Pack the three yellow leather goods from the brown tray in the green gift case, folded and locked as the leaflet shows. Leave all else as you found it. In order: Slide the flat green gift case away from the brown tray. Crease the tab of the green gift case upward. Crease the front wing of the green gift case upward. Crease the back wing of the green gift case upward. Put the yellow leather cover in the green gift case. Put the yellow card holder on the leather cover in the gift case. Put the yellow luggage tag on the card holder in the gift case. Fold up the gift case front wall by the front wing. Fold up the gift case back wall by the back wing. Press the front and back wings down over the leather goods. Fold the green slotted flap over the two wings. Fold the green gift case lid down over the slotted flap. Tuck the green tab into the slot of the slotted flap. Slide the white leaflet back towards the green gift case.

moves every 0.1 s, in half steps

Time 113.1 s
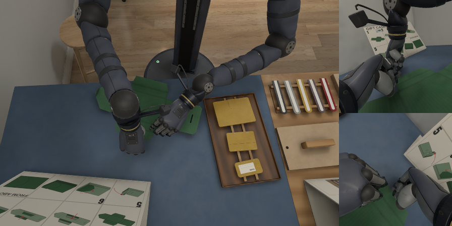C569 R477672290498595530506530405000t521544580i517548625m506543575r490540567l478539560e442619371 L487666300437574477532552579000t521456580i517452624m506457574r490460566l478461560e597640367

hold
hold
R499500499502494489500 L502486524
R497500494505488477500 L506474549500498500500
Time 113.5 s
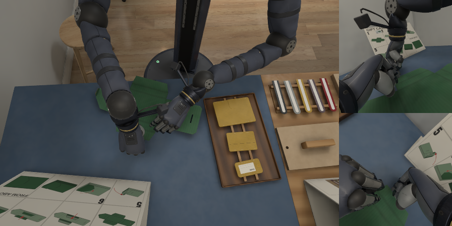C569 R478672290503595532511531406000t521544580i517548625m506543575r490540567l478539560e442618372 L488663303437574477532552579000t521456580i517452624m506457574r490460566l478461560e598641368

R496500496506488473500 L512480573500496500500
R497500497506488473500 L514490591500494500500e520524573
R497500497505486474500 L513498596e518522578
R497500494505486474500 L510500590e515516576
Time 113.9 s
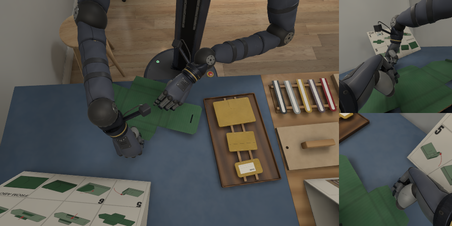C569 R477672289518591537527531409000t521544580i517548625m506543575r490540567l478539560e442617371 L491661323438574475530552580000t521456580i517452624m506457574r490460566l478461560e602645383

R495502493506488473500 L507504585e512512573
R495502493506488473500 L505506580e509508570
R496502496505486474500 L505506578e509504570
R497500497503488476500 L506508571e507502566
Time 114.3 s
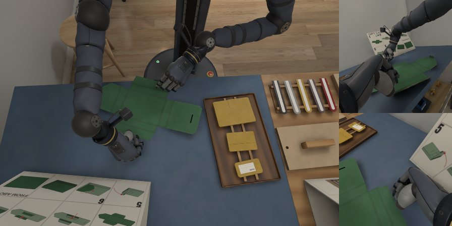C569 R477672288532584543542528414000t521544580i517548625m506543575r490540567l478539560e446612366 L492662340438574475530552580000t521456580i517452624m506457574r490460566l478461560e604647399

R500502497501492484500 L505516545e504500549
R501500499 L502522521e501500528
R499500499500500500500 L502520510e499500518
L502516510e501500517
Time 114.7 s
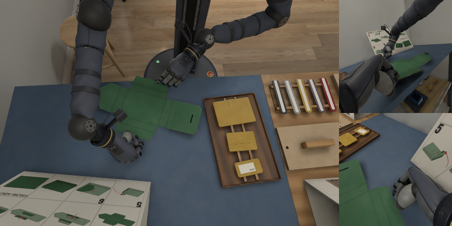C569 R477672288535582544545526415000t521544580i517548625m506543575r490540567l478539560e448609363 L493667345438574475530552580000t521456580i517452624m506457574r490460566l478461560e605647407

L502512510e501500514
L503510508e501500511
L502510507e501498511
L502510507e498498511
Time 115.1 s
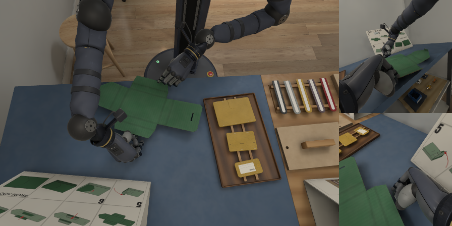C569 R477672288535583544545526415000t521544580i517548625m506543575r490540567l478539560e448609363 L493669347438574475530552580000t521456580i517452625m506457574r490460566l478461560e605647410

L502508504e499500507
Le499502501
hold
hold
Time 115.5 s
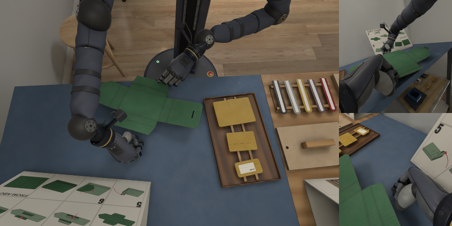C569 R477672288535583544545526415000t521544580i517548625m506543575r490540567l478539560e448609363 L494670348438574475530552580000t521456580i517452625m506457574r490460566l478461560e605647411

R502486504
R503474508
R502472513
R503476514
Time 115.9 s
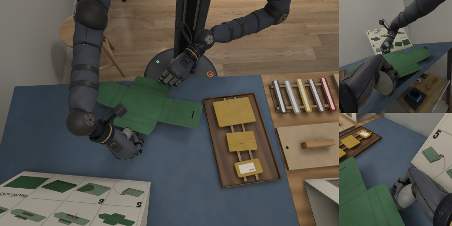C569 R478667290535583544545526415000t521544580i517548625m506543575r490540567l478539560e444612367 L494670348438574475530552580000t521456580i517452625m506457574r490460566l478461560e605647411

R503486514
R505494515
R506496517 Li500499500
R505498515
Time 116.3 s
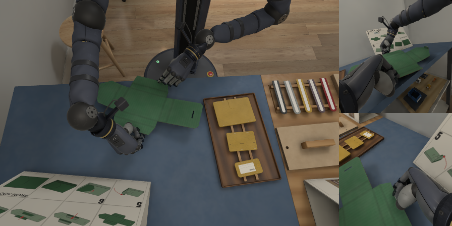C569 R479665293535583544545526415000t521544580i517548625m506543575r490540567l478539560e441616370 L494670348438574475530552580000t521456580i517453624m506457574r490460566l478461560e605647411

R502500510 Li500499500
hold
hold
R500504500 L499498499
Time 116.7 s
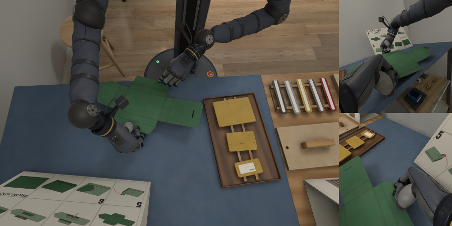C569 R479665294535583544545526415000t521544580i517548625m506543575r490540567l478539560e440618371 L494670347438574475530552580000t521456580i518454624m506457574r490460566l478461560e605647411

R500508497 L499496499500498500500
R500510497 L499494499
R500510497 Li500498501
R499510499
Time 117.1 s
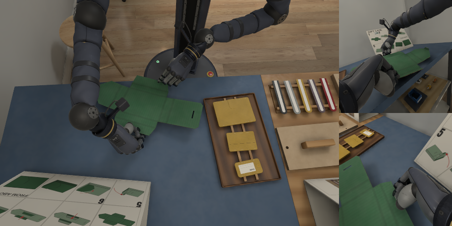C569 R479668294535582544545526415000t521544580i517548625m506543575r490540567l478539560e441617371 L493669347438574475529552581000t521456580i518453624m506457574r490460566l478461560e604647411

R499510499 L500498500
R499510499 L499498499
R500510497 L499498499
R501508499 L499498499
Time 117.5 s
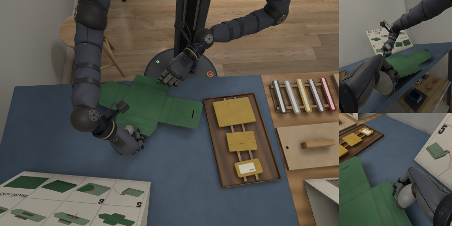C569 R479670293535582544545526415000t521544580i517548625m506543575r490540567l478539560e442617370 L493668347438574475529552581000t521456580i518452625m506457574r490460566l478461560e604647411

R500508500 L500496497
R500508500
R501508499 L500496500
L500492497
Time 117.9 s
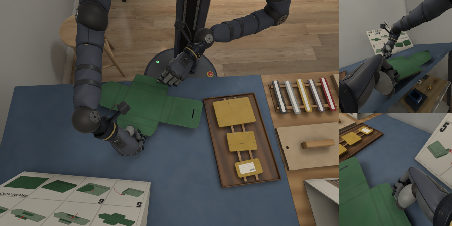C569 R479672293535583544545526415000t521544580i517548625m506543575r490540567l478539560e443617370 L493667347438574475529552581000t521456580i518452625m506457574r490460566l478461560e604647410

L500486494
R497500500 L498478490
L496474483
L497476456e502498442
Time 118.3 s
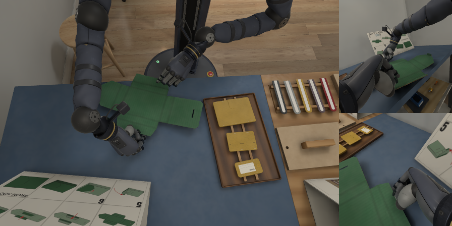C569 R479672293535583544545526415000t521544580i517548625m506543575r490540567l478539560e443617370 L493663343438574475529552581000t521456580i518452625m506457574r490460566l478461560e605647406

L495478428e499496418
L494488405e493492410
L492498393e486488409
L491500389e482484413
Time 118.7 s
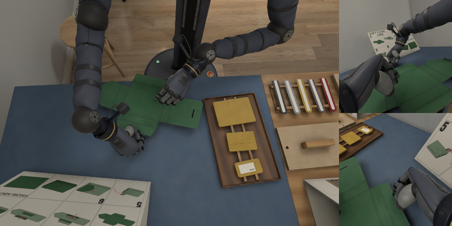C569 R478672293535583544545526415000t521544580i517548625m506543575r490540567l478539560e443617370 L491661321438574475529552581000t521456580i518452625m506457574r490460566l478461560e603645387

L491500394e481482420
L495510411e482484440
L497518432e483490460
L497514465e489496482
